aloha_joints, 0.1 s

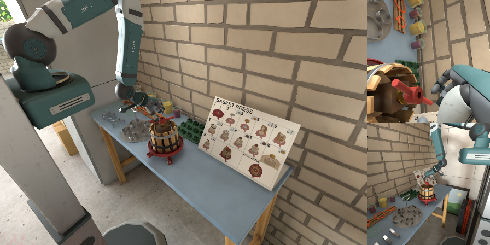R joints 11 60 139 -66 -44, 423 -80 1052, 19 -46 -87, 92 40 0, 30, tips 15 16 107, 16 78 108, 6 44 70. Torso joints 968. Base. Camera -130 -664 1535, 65 53 -55, 59 -80 -7
[0.183, 1.055, 2.434, -1.151, -0.770, 0.32, 0.015, 0.016, 0.107, 0.016, 0.078, 0.108, 0.006, 0.044, 0.070, 0.968, 0.000, 0.000, 0.000]

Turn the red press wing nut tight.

[0.241, 0.939, 2.462, -0.916, -0.545, 0.31, 0.015, 0.015, 0.107, 0.016, 0.079, 0.107, 0.006, 0.043, 0.074, 0.968, 0.000, 0.000, -0.001]
